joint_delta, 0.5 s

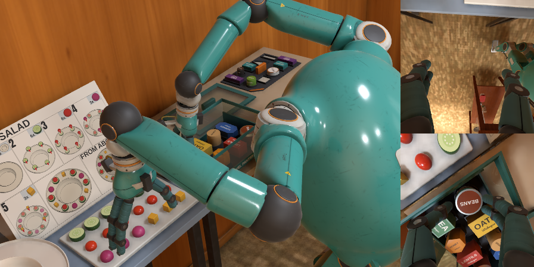R joints 137 11 -102 84 109 -59 126, 401 185 63, 17 7 -98, 85 -51 11, 54, tips 0 -36 146, 12 35 147, -12 35 147. L joints -65 63 106 111 -69 115 -101, 105 577 254, 0 0 -100, -1 -100 0, 126, tips 0 75 145, 12 -74 147, -12 -74 147. Torso joints 434. Base. Camera -556 1028 960, 60 -58 -55, -74 -66 -12

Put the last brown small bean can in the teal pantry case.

R549546525522546463486507t500497500i500503499m500504500 L497497507498504500498500 T498 B500500500
